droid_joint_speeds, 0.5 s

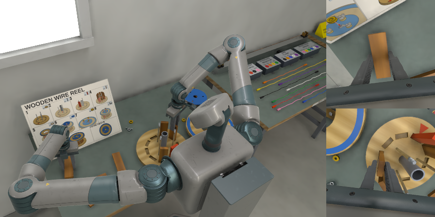R joints 123 28 -128 133 -80 56 72, 433 -134 969, 0 0 -100, -35 94 0, 22. L joints 85 68 -96 108 85 -80 22, 536 436 874, 0 -1 -100, -32 -95 1, 41. Torso joints 699. Base. Camera -363 559 2115, 57 -43 -69, -54 -84 8

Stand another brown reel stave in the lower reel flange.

[0.18, 0.04, 0.24, -0.14, 0.46, 0.13, -0.24, 0.83, -0.04, 0.21, 0.18, 0.42, 0.35, 0.57, -0.62, 0.77, -0.002, 0.000, 0.000, 0.000]
